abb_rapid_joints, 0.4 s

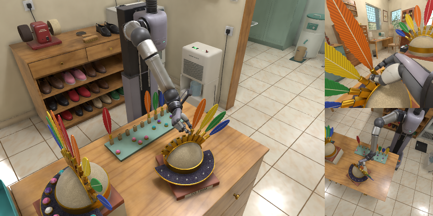R joints 109 28 13 80 15 48 31, 680 -333 203, 84 14 -52, 27 -94 19, 8, tips 13 24 104, 13 52 106, 5 38 53, -8 35 47. Torso joints 809. Base. Camera 1141 -894 839, -61 54 -58, 67 74 -1
MoveAbsJ [108.8,28.5,13.1,79.7,15.3,48.3,31.3], vmax, fine, tool0;
g_MoveTo 8.1;
Set_thumb [13.3,24.0,104.4];
Set_index [13.4,51.8,105.6];
Set_middle [5.4,37.5,52.9];
Set_ring [-8.4,35.5,47.1];
Set_torso [808.8];
Set_base [0.0,0.0,0.0];

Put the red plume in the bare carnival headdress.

MoveAbsJ [110.3,29.2,12.7,81.9,14.8,49.1,31.4], vmax, fine, tool0;
g_MoveTo 10.5;
Set_thumb [13.4,22.6,104.5];
Set_index [13.4,54.8,105.6];
Set_middle [5.4,36.5,57.2];
Set_ring [-8.4,33.5,52.1];
